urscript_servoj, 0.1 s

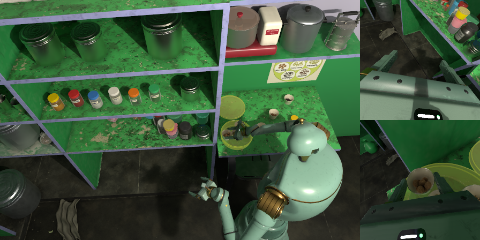R joints 22 40 -50 91 15 -29 -130, 525 -210 80, 78 30 -55, 35 -94 -2, 68. L joints -5 42 -23 126 15 -67 -113, 435 273 173, 82 0 -57, 0 -100 0, 110. Torso joints 509. Base. Camera 29 773 1800, 40 -41 -82, -77 -64 -6
servoj([0.3776, 0.7000, -0.8763, 1.5847, 0.2634, -0.5067, -2.2717]) # right
rq_move(96) # right
servoj([-0.0795, 0.7344, -0.3998, 2.1991, 0.2700, -1.1723, -1.9788]) # left
rq_move(0) # left
set_torso([0.509])
set_base([0.000, 0.000, 0.0000])

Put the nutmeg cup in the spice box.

servoj([0.3624, 0.6725, -0.8704, 1.5280, 0.2204, -0.4589, -2.2812]) # right
rq_move(108) # right
servoj([-0.0800, 0.7345, -0.4001, 2.1979, 0.2684, -1.1701, -1.9789]) # left
set_base([0.000, 0.000, -0.0001])
